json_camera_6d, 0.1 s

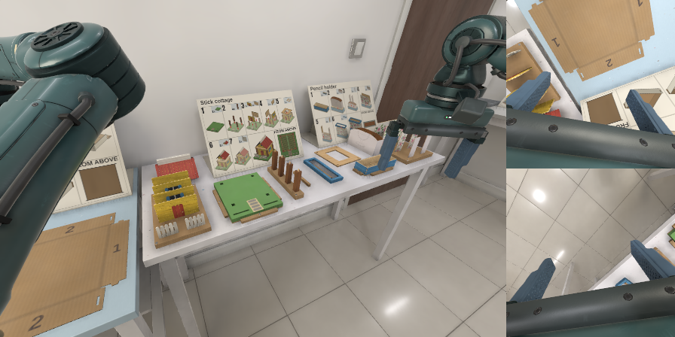R 319 -3 408, 0 85 53, -98 -12 18, 110. L -454 -3 447, 0 85 53, -98 -12 18, 110. Base. Camera 462, 0 -85 -53
{"right": {"position": [0.319, -0.003, 0.408], "rotation": [-0.217, 0.519, -0.827, -0.976, -0.116, 0.184], "gripper": 0.110}, "left": {"position": [-0.454, -0.003, 0.447], "rotation": [-0.217, 0.519, -0.827, -0.976, -0.115, 0.184], "gripper": 0.110}, "base": [0.000, 0.000, 0.000]}

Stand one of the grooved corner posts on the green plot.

{"right": {"position": [0.319, -0.003, 0.408], "rotation": [-0.217, 0.519, -0.827, -0.976, -0.116, 0.184], "gripper": 0.110}, "left": {"position": [-0.454, -0.003, 0.447], "rotation": [-0.217, 0.519, -0.827, -0.976, -0.115, 0.184], "gripper": 0.110}, "base": [0.000, 0.000, 0.000]}
